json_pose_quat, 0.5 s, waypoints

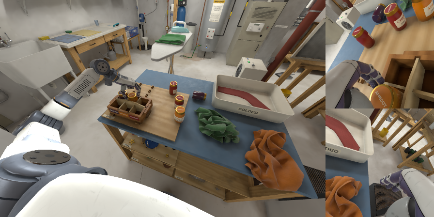R 459 -396 242, 0 0 -100, 88 -48 0, 96, tips 15 -12 123, 21 106 124, 4 106 125, -13 107 122, -28 104 102. L 530 387 107, 0 -1 -100, -71 70 0, 59, tips 15 -9 124, 24 -83 126, 7 -83 126, -10 -42 57, -22 -41 51. Camera 124 29 542, 63 24 -74, 36 -93 0
{"right": {"position": [0.459, -0.396, 0.242], "rotation": [0.001, -0.859, -0.512, 0.000], "gripper": 0.096, "thumb": [0.015, -0.012, 0.123], "index": [0.021, 0.106, 0.124], "middle": [0.004, 0.106, 0.125], "ring": [-0.013, 0.107, 0.122], "little": [-0.028, 0.104, 0.102]}, "left": {"position": [0.530, 0.387, 0.107], "rotation": [0.002, 0.387, -0.922, 0.003], "gripper": 0.059, "thumb": [0.015, -0.009, 0.124], "index": [0.024, -0.083, 0.126], "middle": [0.007, -0.083, 0.126], "ring": [-0.010, -0.042, 0.057], "little": [-0.022, -0.041, 0.051]}}

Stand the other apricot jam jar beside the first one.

{"right": {"position": [0.459, -0.397, 0.243], "rotation": [0.001, -0.858, -0.513, 0.000]}, "left": {"position": [0.530, 0.387, 0.116], "gripper": 0.064, "thumb": [0.016, -0.007, 0.124], "index": [0.023, -0.086, 0.126], "middle": [0.007, -0.086, 0.126], "ring": [-0.010, -0.040, 0.063], "little": [-0.021, -0.040, 0.058]}}
